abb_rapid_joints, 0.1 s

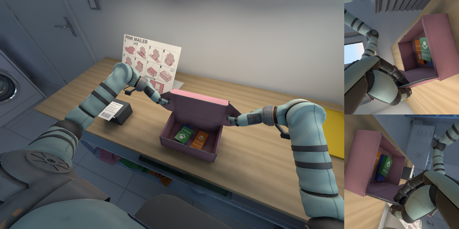R joints 41 13 -14 91 99 -99 -78, 518 -8 971, 58 46 -67, -64 76 -4, 7, tips 13 26 103, 17 43 102, 3 47 103. L joints 25 52 -5 93 131 -93 -95, 496 282 970, 65 -36 -67, 51 86 3, 3, tips 13 -32 102, 17 -44 102, 4 -51 104. Torso joints 286. Base. Head 27 46. Camera 109 38 1410, 56 32 -77, 45 -89 -4
T_ROB_R: MoveAbsJ [40.8,13.4,-13.9,91.3,99.3,-99.3,-78.4], vmax, fine, tool0;
T_ROB_R: g_MoveTo 6.9;
T_ROB_R: Set_thumb [12.9,25.8,102.6];
T_ROB_R: Set_index [17.3,43.2,101.9];
T_ROB_R: Set_middle [3.3,47.4,103.2];
T_ROB_L: MoveAbsJ [24.6,51.9,-5.3,93.4,130.7,-92.7,-95.5], vmax, fine, tool0;
T_ROB_L: g_MoveTo 3.4;
T_ROB_L: Set_thumb [12.9,-31.7,102.4];
T_ROB_L: Set_index [17.3,-44.3,102.5];
T_ROB_L: Set_middle [3.6,-51.1,104.0];
Set_torso [285.7];
Set_base [0.0,0.0,0.0];
Set_head [26.9,45.6];

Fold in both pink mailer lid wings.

T_ROB_R: MoveAbsJ [37.3,12.6,-16.2,98.2,88.2,-91.9,-71.4], vmax, fine, tool0;
T_ROB_R: g_MoveTo 0.0;
T_ROB_R: Set_thumb [13.5,33.2,101.1];
T_ROB_R: Set_index [17.3,40.5,101.6];
T_ROB_R: Set_middle [3.4,42.4,101.4];
T_ROB_L: MoveAbsJ [19.9,50.7,-3.3,101.6,120.3,-83.0,-88.9], vmax, fine, tool0;
T_ROB_L: g_MoveTo 0.0;
T_ROB_L: Set_thumb [14.4,-40.6,99.4];
T_ROB_L: Set_index [17.3,-42.0,102.0];
T_ROB_L: Set_middle [3.7,-46.9,103.2];
Set_base [0.1,0.1,0.0];
